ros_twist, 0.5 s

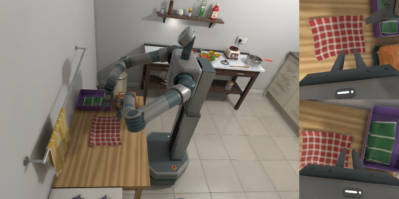R 630 47 106, 25 8 -96, 5 -100 -7, 24. L 506 157 112, 28 -14 -95, 5 -99 16, 35. Base. Camera 486 1224 1238, -14 -75 -65, -99 7 13

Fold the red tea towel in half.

right_twist: {linear: {x: 0.084, y: 0.019, z: -0.029}, angular: {x: -0.02, y: -0.07, z: 0.00}}
right_gripper: {position: 0.024}
left_twist: {linear: {x: 0.014, y: -0.136, z: -0.038}, angular: {x: 0.21, y: -0.04, z: 0.00}}
left_gripper: {position: 0.035}
cmd_vel: {linear: {x: 0.000, y: 0.000}, angular: {z: 0.000}}
